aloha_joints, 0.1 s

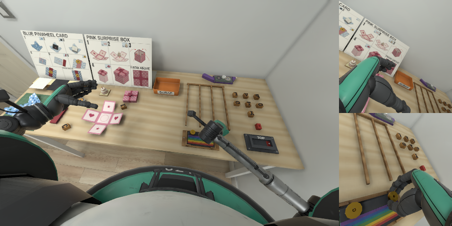R joints 6 33 -47 118 -12 -98 92, 353 -167 49, 1 0 -100, 72 -69 1, 20, tips 16 28 124, 25 63 126, 6 65 126, -10 43 56, -21 41 51. L joints -32 14 43 130 91 -57 21, 350 322 285, 43 -84 -34, -90 -44 -3, 96, tips 15 12 123, 21 -106 124, 4 -106 125, -13 -107 122, -28 -104 102. Torso joints 372. Base. Camera 81 9 618, 54 6 -84, 12 -99 0
[-0.557, 0.236, 0.750, 2.273, 1.583, -0.989, 0.360, 1.00, 0.015, 0.012, 0.123, 0.021, -0.106, 0.124, 0.004, -0.106, 0.125, -0.013, -0.107, 0.122, -0.028, -0.104, 0.102, 0.098, 0.572, -0.816, 2.053, -0.214, -1.705, 1.610, 0.21, 0.016, 0.028, 0.124, 0.025, 0.063, 0.126, 0.006, 0.065, 0.126, -0.010, 0.043, 0.056, -0.021, 0.041, 0.051, 0.372, 0.000, 0.000, 0.000]

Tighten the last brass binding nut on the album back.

[-0.557, 0.237, 0.748, 2.273, 1.581, -0.988, 0.361, 1.00, 0.015, 0.012, 0.123, 0.021, -0.106, 0.124, 0.004, -0.106, 0.125, -0.013, -0.107, 0.122, -0.028, -0.104, 0.102, 0.106, 0.825, -0.864, 2.154, -0.061, -1.340, 1.324, 0.25, 0.015, 0.027, 0.124, 0.024, 0.064, 0.126, 0.006, 0.067, 0.126, -0.010, 0.043, 0.056, -0.021, 0.041, 0.052, 0.373, 0.000, 0.000, 0.000]
